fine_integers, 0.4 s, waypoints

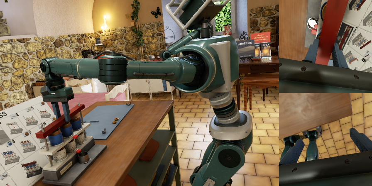R 349 -329 982, 0 0 -100, 0 -100 0, 110. L 508 446 1064, 0 0 -100, 99 13 0, 32. Base. Camera -175 1058 1341, 46 -85 -25, -89 -44 -13
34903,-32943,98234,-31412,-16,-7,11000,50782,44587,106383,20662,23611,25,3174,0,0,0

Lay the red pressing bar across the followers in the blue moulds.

34937,-32951,98200,-31412,-15,3,11000,50793,44447,105554,20702,23642,47,2295,0,-8,-2
